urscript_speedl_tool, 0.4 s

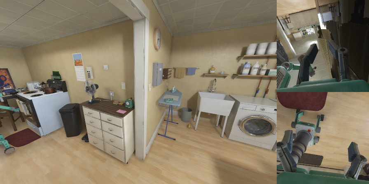R -2289 562 1441, 0 100 0, 90 0 -44, 116. L -2595 937 1827, 96 5 -26, 26 0 97, 28. Base. Camera 1519, 0 28 96, 100 0 0

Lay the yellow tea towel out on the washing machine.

speedl(in_tool([0.000, 0.000, 0.000, 0.00, 0.00, 0.00]), a=5) # right
rq_move(0) # right
speedl(in_tool([-0.001, -0.003, 0.022, -0.01, -0.01, -0.01]), a=5) # left
rq_move(194) # left
set_base([0.000, 0.000, 0.000])
